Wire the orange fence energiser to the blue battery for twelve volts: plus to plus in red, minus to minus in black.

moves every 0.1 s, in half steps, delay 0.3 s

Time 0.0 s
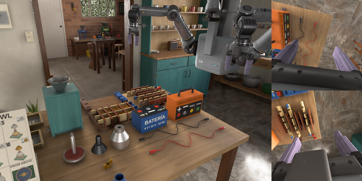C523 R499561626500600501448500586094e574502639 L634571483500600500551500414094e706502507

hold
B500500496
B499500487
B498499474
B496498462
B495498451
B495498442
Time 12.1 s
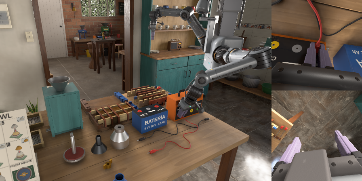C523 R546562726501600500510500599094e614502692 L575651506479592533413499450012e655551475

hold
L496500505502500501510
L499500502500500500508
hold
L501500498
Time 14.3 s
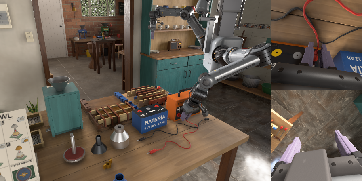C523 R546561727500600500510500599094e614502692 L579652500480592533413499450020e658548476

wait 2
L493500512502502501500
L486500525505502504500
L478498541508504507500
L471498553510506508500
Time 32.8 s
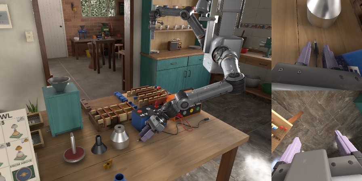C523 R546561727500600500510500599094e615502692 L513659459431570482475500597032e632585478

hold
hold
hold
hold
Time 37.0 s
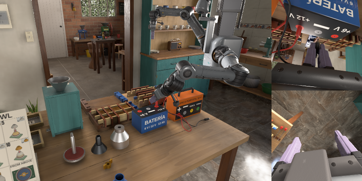C523 R546561727500600500510500599094e614502692 L528620495456571555422500438012e631574477

L485530518
L491530512
L496526505
L500520500
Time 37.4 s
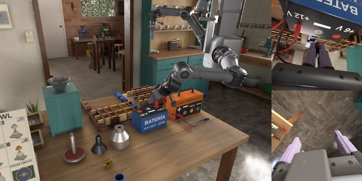C523 R546561727500600500510499599094e614502692 L526623498456571555422500438012e629576477

L500518500
L502520501499500497500
L506528502
L509538504496500494500
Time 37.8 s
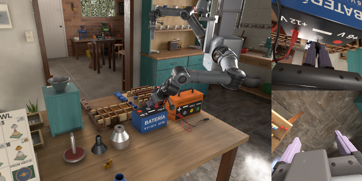C523 R546561727500600500510500599094e614502692 L525628500456571555422500438012e628578478

L513542505495500492500
L513542505
L513532505
L507520503498500495500
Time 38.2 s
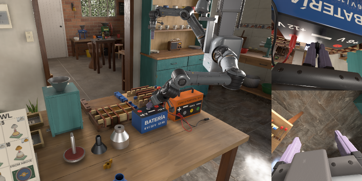C523 R546561727500600500510500599094e614502692 L524631500456571555422500438012e629579478

L504506501499500497500
L504504501498500499500
hold
hold
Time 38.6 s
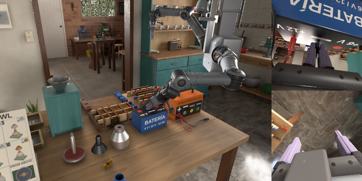C523 R546561727500600500510500599094e614502692 L524632500456571555422500438012e628579478

L502504501499500497520
hold
hold
hold
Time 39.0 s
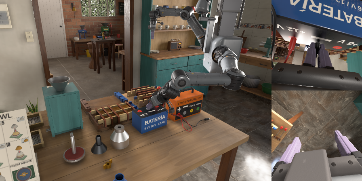C523 R546561727500600500510500599094e614502693 L524632500456571555422500438012e628579478

hold
L502500501500500500500
hold
hold
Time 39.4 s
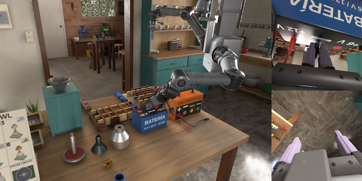C523 R546561727500600500510500599094e614502693 L525633500457572555422500438029e628580478

hold
L508492490
L521484478
L546476468497502501500
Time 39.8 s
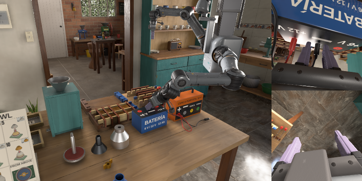C523 R546561727500600500510500599094e614502693 L525633500457571555422500438032e628579478

L572472470494506500500
L591476481487520501500
L596486494480534503500
L591492503473542503500
